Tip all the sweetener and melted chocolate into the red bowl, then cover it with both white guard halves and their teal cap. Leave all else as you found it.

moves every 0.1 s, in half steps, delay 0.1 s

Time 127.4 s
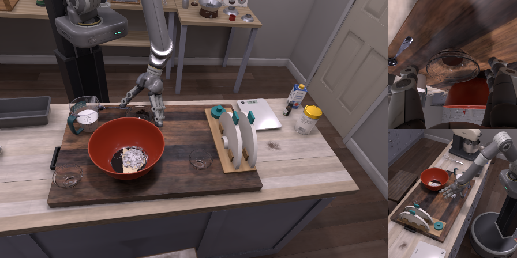C546 R468686449475587458586500448152t500407676i530591678m500591678r470622659e447544521

R536442487513508483500t500506500i500494500m500494500
R554448483519512476500t500513500i500488500m500488500
R568456478522514469500t500512500i500489500m500489500
R581462475526516461500t500510499i500490499m500490499
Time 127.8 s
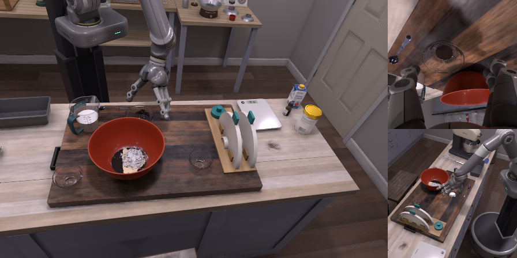C546 R478675447486594469581493442142t500416676i530581679m500581679r470624658e436539515

R588464471530518456500t500508500i500489500m500489500
R590466469530518454500t500507500i500489500m500489500
R590470471530518454500t500506500i500488500m500488500
R592470472530518454500t500507500i500489500m500489500
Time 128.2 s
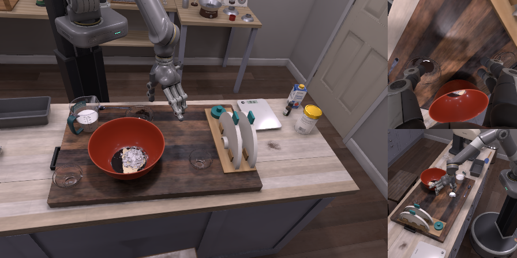C546 R497667442513599490569484430120t500425676i530568678m500568678r470624658e428543501

R592470472530518454500t500507500i500489500m500489500
R592470472531518452500t500508500i500488500m500488500
R589470473531520452500t500509500i500488500m500488500
R589470473530520454500t500509500i500488500m500488500
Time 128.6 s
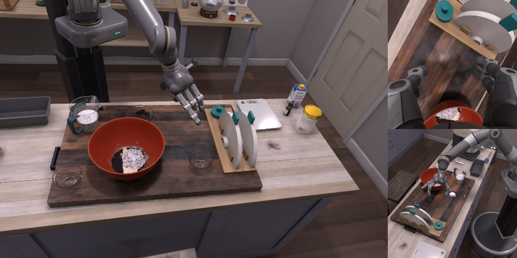C546 R518660437544590507553481417098t500433676i530555678m500555678r470624658e422552487

R591472474530518454500t500510500i500489500m500489500
R593474474531518452500t500510500i500495500m500495500
R591474474531520452500t500510500i500496500m500496500
R587474475530520454500t500510500
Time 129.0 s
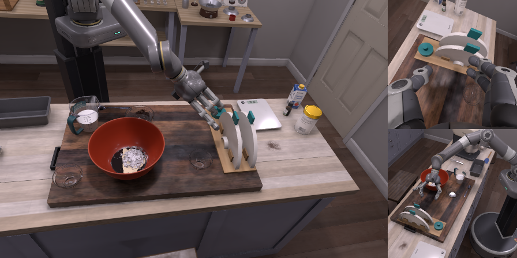C546 R539653432572567518535487407077t500443676i530544678m500544678r470624658e419566474

R580478477527518459500t500511500
R568482482521514464500t500502499i500496499m500496499r500500499
R553486485518512471500t500501500i500499500m500499500r500501499
R534492490513510481500t500502500i500499500m500499500
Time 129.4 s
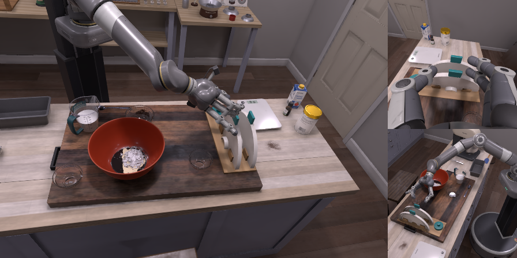C546 R556647427589542519522497403066t500452676i530541678m500541678r470622659e419582466

R520498495507506487500t500509499i500495499m500495499r500501499
R509500498t500504500i500501500m500501500r500503497
Rr500503497
Rr500505496
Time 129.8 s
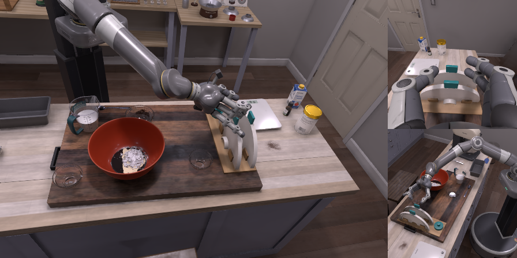C546 R560646426592535518519500402060t500457676i530540678m500539678r470621660e419585464

hold
R500504500r500503497
R501512502
R501526502
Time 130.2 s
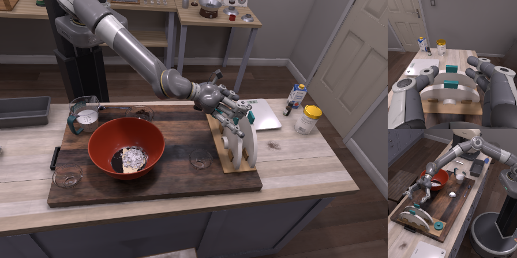C546 R559647426592534518519500402062t500456676i530542678m500542678r470625657e419586464

R501546502
R500558502
R500556502502502500500
R500544502
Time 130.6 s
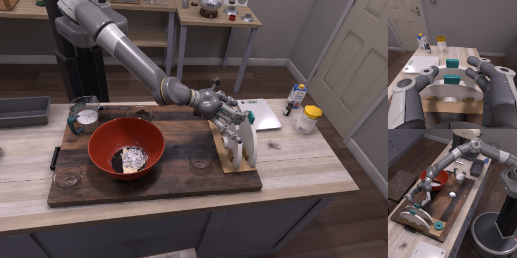C546 R560657427592535518519500402062t500456676i530542678m500542678r470625657e419593462

R500528502
R500514500
hold
hold
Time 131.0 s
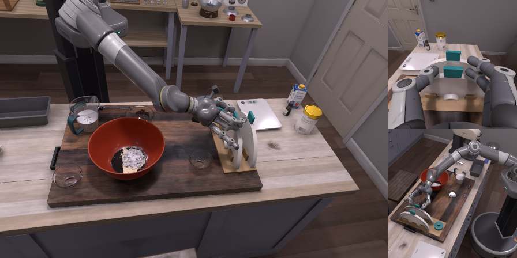C546 R560662427592535517518501402063t500456676i530542678m500542678r470625657e419596461

Rt500505500i500495500m500495500
R500500500
Rt500505500i500495500m500495500
Rt500505500i500495500m500495500
